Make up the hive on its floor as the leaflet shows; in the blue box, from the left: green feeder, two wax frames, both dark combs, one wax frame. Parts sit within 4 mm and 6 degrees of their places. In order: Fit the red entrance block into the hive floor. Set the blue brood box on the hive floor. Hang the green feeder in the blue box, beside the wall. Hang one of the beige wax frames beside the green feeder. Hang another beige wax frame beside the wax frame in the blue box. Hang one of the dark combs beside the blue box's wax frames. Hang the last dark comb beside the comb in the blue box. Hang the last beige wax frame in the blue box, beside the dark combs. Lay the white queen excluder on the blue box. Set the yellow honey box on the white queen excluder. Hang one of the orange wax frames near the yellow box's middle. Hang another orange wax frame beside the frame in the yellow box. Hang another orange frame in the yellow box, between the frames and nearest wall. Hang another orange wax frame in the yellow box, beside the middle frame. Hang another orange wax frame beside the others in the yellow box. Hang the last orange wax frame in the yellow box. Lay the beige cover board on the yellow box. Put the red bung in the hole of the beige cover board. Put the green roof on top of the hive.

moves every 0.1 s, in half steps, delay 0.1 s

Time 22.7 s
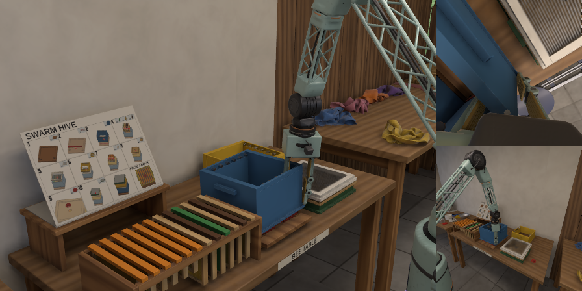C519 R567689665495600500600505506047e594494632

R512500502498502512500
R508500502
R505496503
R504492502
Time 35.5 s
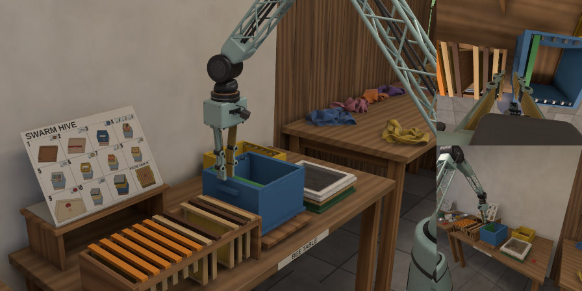C519 R502650629500600501568499573025e576482590

R439524405
R439526405
R439524405
R439526405
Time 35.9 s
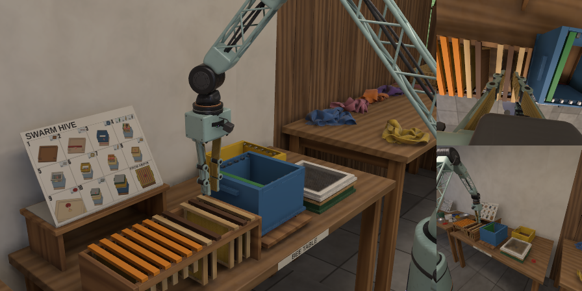C519 R491654612501600501568498573025e567485580

R439526405
R438526407496498503500
R444522414
R453522426
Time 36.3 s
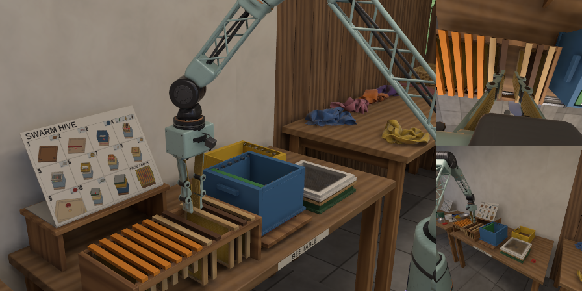C519 R479659593501600501568498574025e557489570

R464516443
R475510462
R486506479
hold
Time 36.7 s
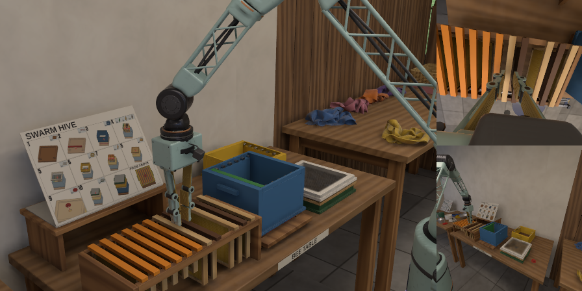C519 R471663579501600501567499574025e551493564

R498500499
hold
hold
R500518500
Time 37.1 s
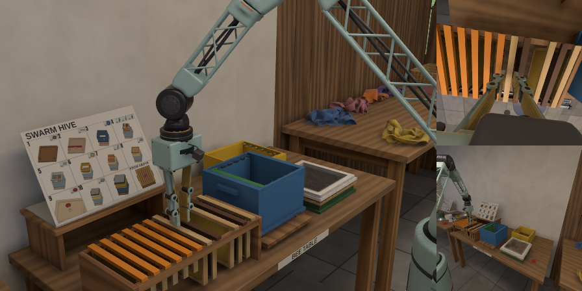C519 R470663579500600500567500574025e551493564

R500534500
R500542500
R502530501
R500516500
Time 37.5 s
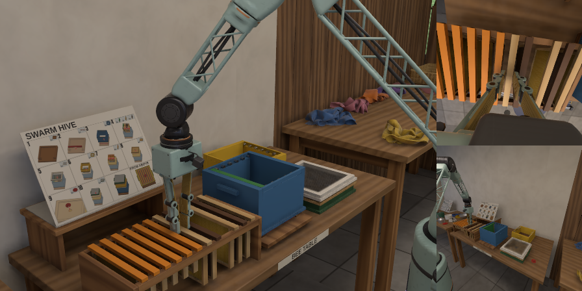C519 R470669579500600500567500574025e548496564

R500506500
hold
R500502500500500500475
hold
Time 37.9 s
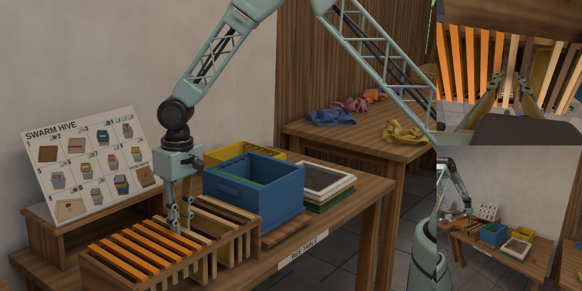C519 R470670579500600500567500574025e547497565

hold
hold
hold
hold
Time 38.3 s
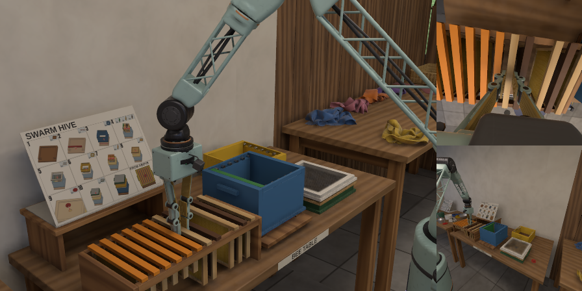C519 R470670579500600500567500574019e547497565

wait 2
R500484500
R500464500
R502432501
R500412500
R500394500
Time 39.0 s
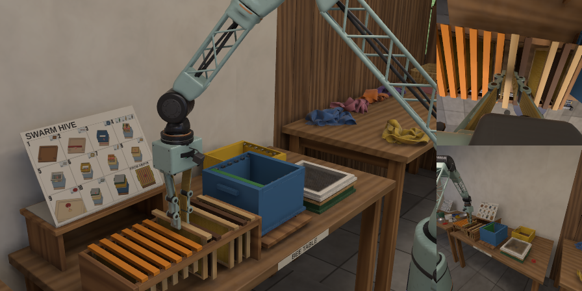C519 R470665579499600500567500574019e551493564

R500390500
R501388503
R505392507
R521406534
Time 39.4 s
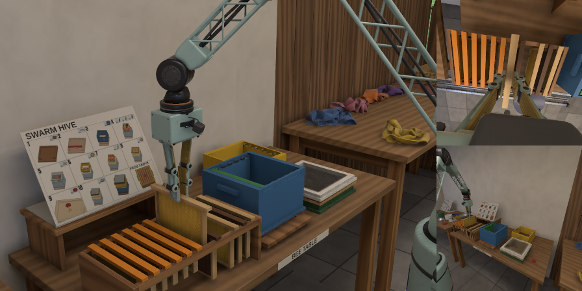C519 R471644579499600500567501574019e562484562

R538428561
R551448583
R557460589
R560470592
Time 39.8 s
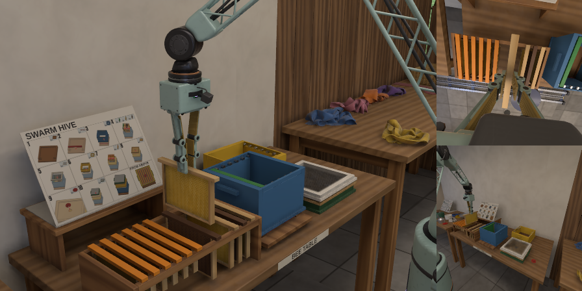C519 R477625590499600499567501574019e574476565

R560476592
R560482592
R562484593
R563486594
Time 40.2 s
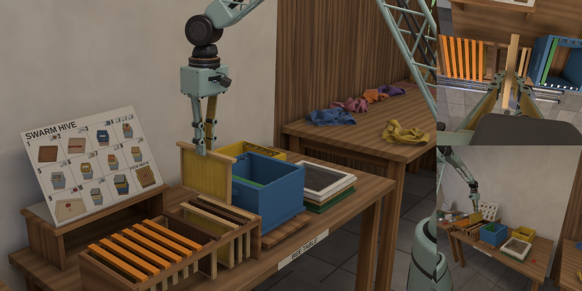C519 R490620609499600498567502574019e584473573

R563488596
R561490595
R561492595
R559498594
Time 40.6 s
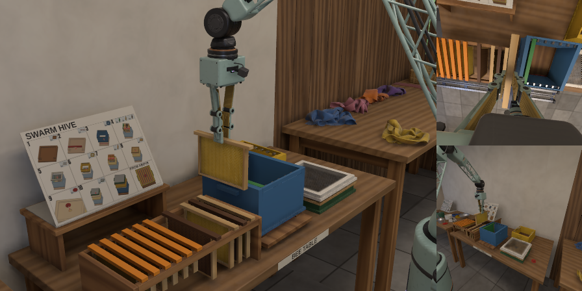C519 R503617628499600498567502574019e591471580

R558502592
R551508579
R543510565
R528508546
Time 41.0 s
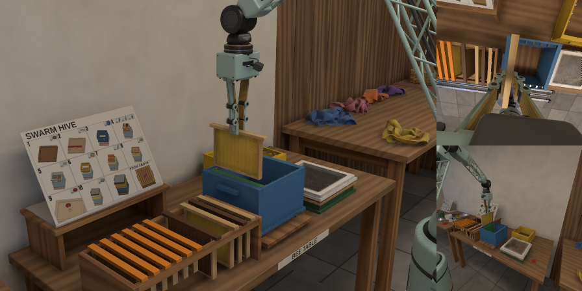C519 R513617644499600498567502574019e596471588

R516504529
R509502514
hold
hold
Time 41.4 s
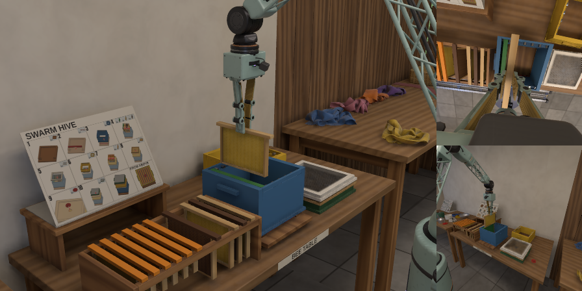C519 R519618653499600499567501574019e597471591

hold
R497516501
R499536502
R499566502
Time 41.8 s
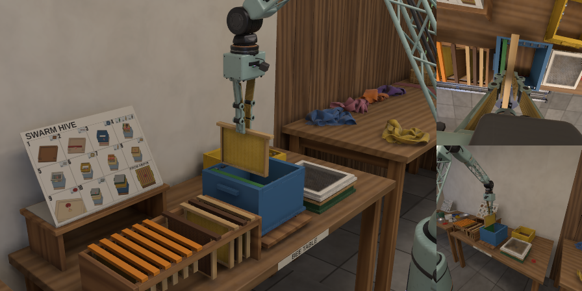C519 R519619653500600500567500574019e597471591

R500584500
R500598500
R501602498
R501596498
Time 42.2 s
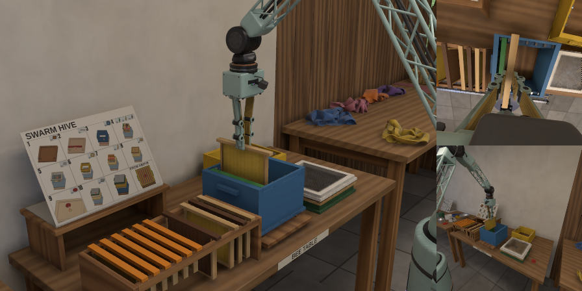C519 R519636653500600499567500574019e590477597

R500586500
R500568500
R500552500
R501534498
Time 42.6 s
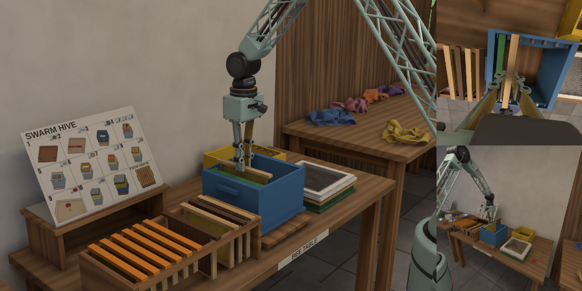C519 R519652653500600499567500574019e582484603

R500524500
R500512500
hold
hold
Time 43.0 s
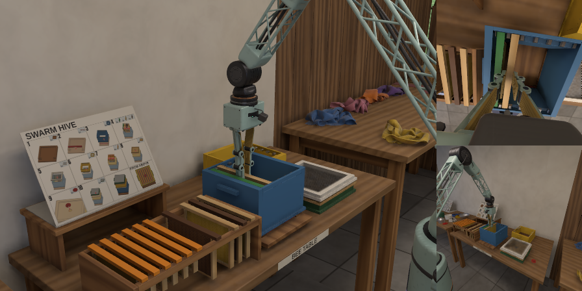C519 R519660653500600500567500574019e579486605

hold
R500500500500502500510
R500500500500502500506
hold
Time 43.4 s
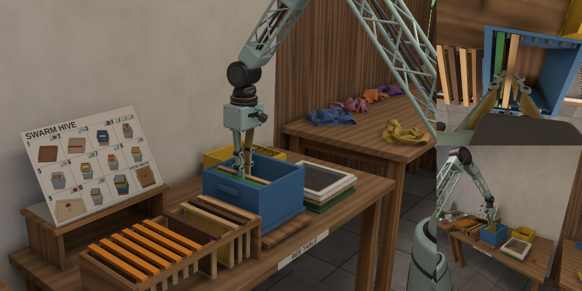C519 R519660653500600500568500574019e579486605

hold
R498498499
R500482500
R499464497
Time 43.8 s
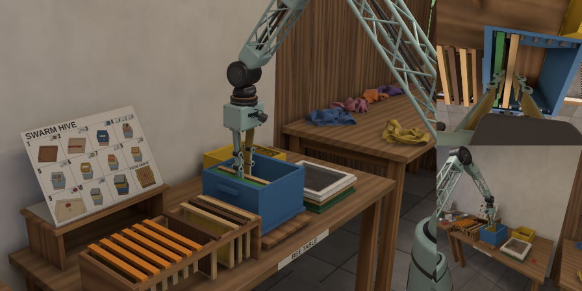C519 R519659653500600500568500573025e579486605

R491450482
R478450461
R463460433
R451476413
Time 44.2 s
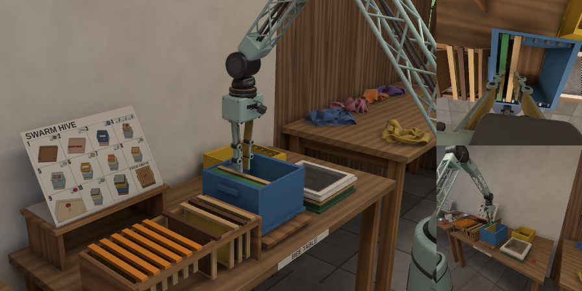C519 R517651649499600500568500573025e583481600

R446494401
R447510400498498499500
R447528402
R446540404
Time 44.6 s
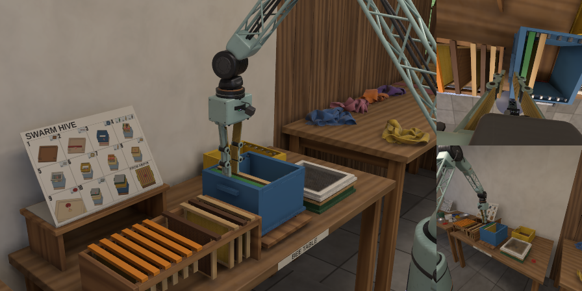C519 R506648630500600501568499574025e578480588

R447546407
R450546410
R456542420
R463536433
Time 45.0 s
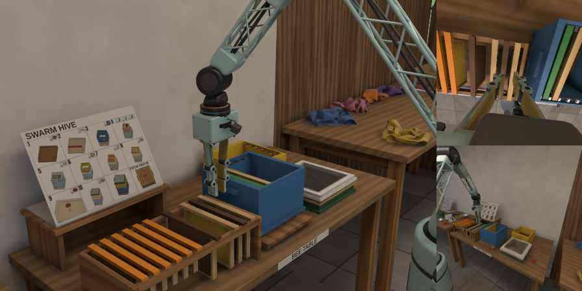C519 R496657611501600501567498574025e567484580

R475526453
R485518472
R493508487
hold
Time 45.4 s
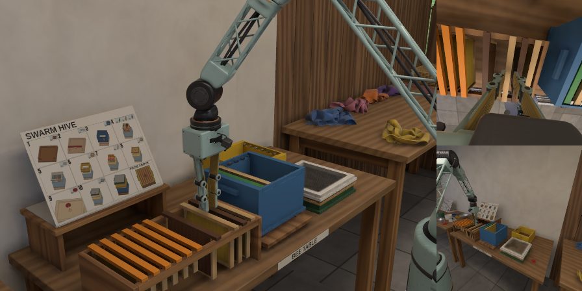C519 R490663601501600501567498574025e561488576

hold
hold
R500518500
R500536500
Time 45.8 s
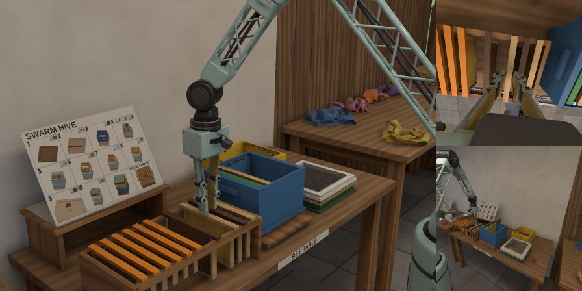C519 R490663600500600500567500574025e561488576

R500542500
R500532500
hold
R500506500
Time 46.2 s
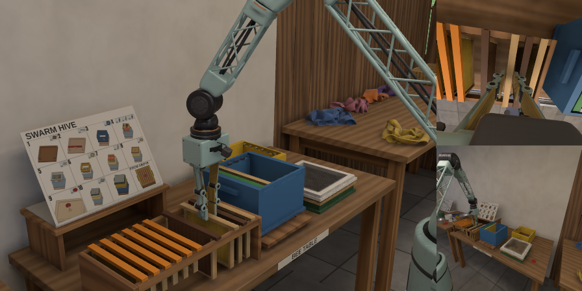C519 R490670600500600500567500574025e557491577

hold
R502502501500500500475
hold
hold
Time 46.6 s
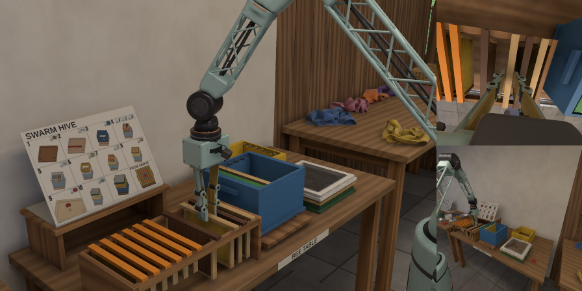C519 R490670600500600500567500574024e556491577

hold
hold
hold
R500482500
R500460500
